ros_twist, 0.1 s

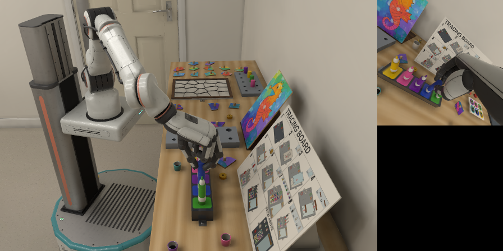R 618 -409 146, 7 -1 -100, 96 29 6, 9, tips 22 53 175, 35 84 177, 9 83 177, -14 61 80, -31 60 72. Base. Camera 824 -1187 766, -25 82 -52, 96 28 -2

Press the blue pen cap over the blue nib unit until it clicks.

twist: {linear: {x: 0.007, y: 0.005, z: 0.068}, angular: {x: 0.00, y: 0.00, z: 0.00}}
gripper: {position: 0.000}
thumb: {thumb_x: -0.020, thumb_y: -0.200, thumb_z: 0.100}
index: {index_x: 0.020, index_y: 0.100, index_z: 0.040}
middle: {middle_x: 0.010, middle_y: 0.100, middle_z: 0.050}
ring: {ring_x: 0.000, ring_y: 0.000, ring_z: 0.000}
little: {little_x: 0.000, little_y: 0.000, little_z: 0.000}
cmd_vel: {linear: {x: 0.000, y: 0.000}, angular: {z: 0.00}}
